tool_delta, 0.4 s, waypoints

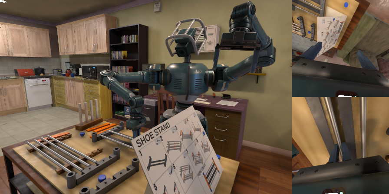R -49 400 812, 0 100 0, -59 0 -81, 11. L 312 15 604, -21 94 -26, 88 7 -46, 110. Base. Camera 436, 0 20 98, 100 0 0

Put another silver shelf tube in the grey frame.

R500500503500500500512 L500500500 B500500500
